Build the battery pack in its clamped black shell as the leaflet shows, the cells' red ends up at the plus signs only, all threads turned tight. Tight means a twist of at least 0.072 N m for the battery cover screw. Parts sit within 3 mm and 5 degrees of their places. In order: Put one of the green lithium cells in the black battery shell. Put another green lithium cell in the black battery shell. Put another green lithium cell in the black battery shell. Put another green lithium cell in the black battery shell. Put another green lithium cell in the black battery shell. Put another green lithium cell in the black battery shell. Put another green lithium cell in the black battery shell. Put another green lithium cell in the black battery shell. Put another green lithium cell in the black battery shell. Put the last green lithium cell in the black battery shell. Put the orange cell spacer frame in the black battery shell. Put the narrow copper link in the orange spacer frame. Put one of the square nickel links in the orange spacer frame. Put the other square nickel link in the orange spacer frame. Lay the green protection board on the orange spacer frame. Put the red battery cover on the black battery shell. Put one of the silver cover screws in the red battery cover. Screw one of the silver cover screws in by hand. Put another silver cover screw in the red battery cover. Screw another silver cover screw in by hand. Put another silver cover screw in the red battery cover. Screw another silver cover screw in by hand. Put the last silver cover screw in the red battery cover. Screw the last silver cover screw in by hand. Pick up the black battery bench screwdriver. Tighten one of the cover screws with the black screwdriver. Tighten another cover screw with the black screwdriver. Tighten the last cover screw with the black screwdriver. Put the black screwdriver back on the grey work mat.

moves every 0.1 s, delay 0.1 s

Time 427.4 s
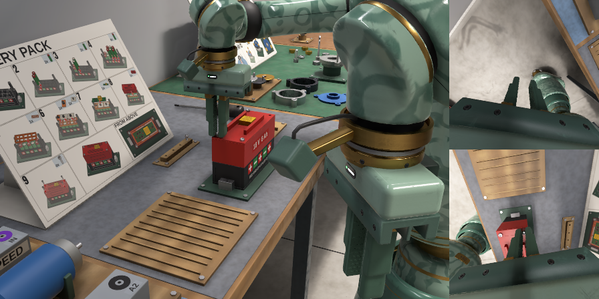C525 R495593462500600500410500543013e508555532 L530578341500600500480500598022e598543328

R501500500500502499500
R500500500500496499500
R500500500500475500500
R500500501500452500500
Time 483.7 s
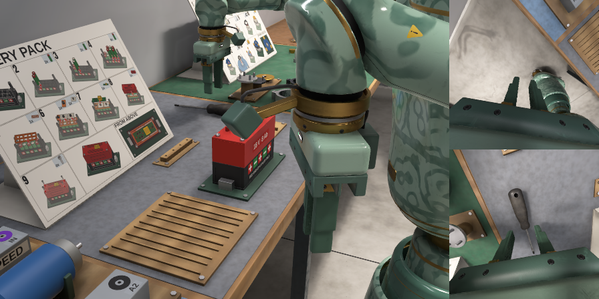C525 R490606559500600499458500409042e553550595 L522578357500600500493500600022e588542335

R500503500
hold
hold
hold
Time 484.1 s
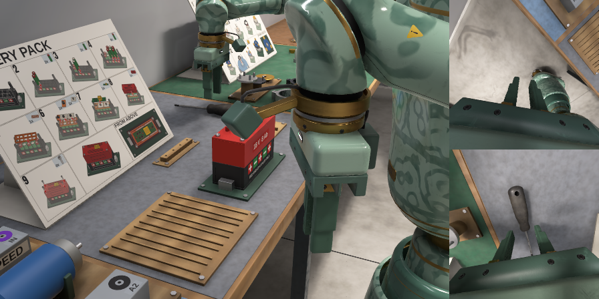C525 R490607559500600499459499409042e553550595 L522578357500600500493500600022e588542335

R500502499501504500500
R499505499501507499500
R499511499500506499500
R500516500500503500500
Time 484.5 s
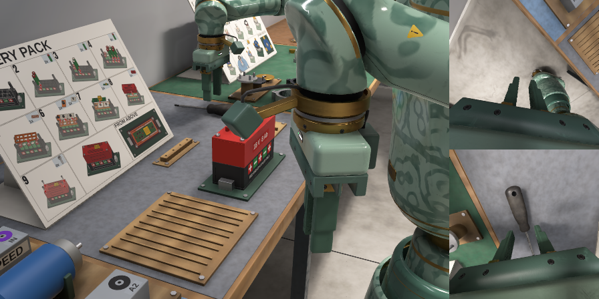C525 R490609559500600500453500412042e553551595 L522578357500600500493500600022e588542335

R501517500
R501516500
R500513500
R501511500
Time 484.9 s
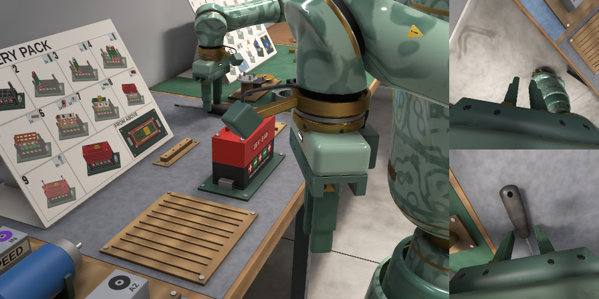C525 R490617558500600500452500412042e552555594 L522578357500600500493500600022e588542335

R500506500
R501503500
hold
hold
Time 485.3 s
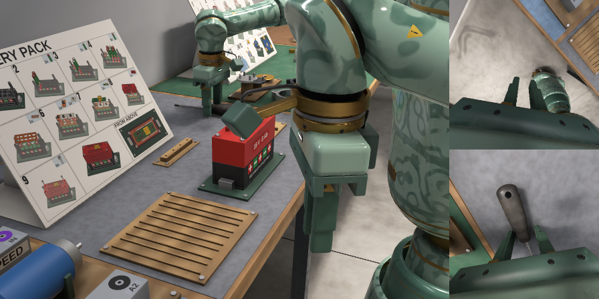C525 R490619558500600500452500412042e553556594 L522578357500600500493500600022e588542335

hold
R500499500500500500476
hold
hold
hold
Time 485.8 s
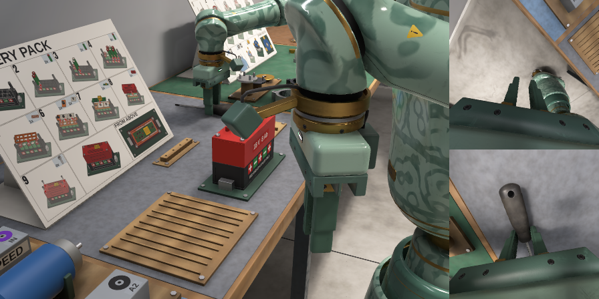C525 R490619558500600500452500412026e553556594 L522578357500600500493500600022e588542335

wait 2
R500490500 L499497510503501501533
R501477499500501500500 L497493524506503502500
R502460494498506499500 L495488542510506504500
R503447488496511498500 L493485557514508505500
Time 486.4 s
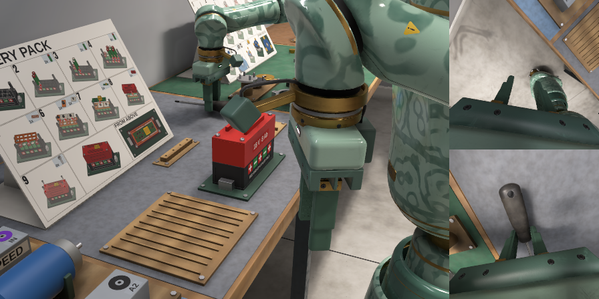C525 R490613558500600500451500413026e553552594 L521576364498600506496494600055e585543335

R504440481493517497500 L492483566516509505500
R506439476492521496500 L491482569517509505500
R507441472491523495500 L491482570518509506500
R508444468491523495500 L491482570518509506500
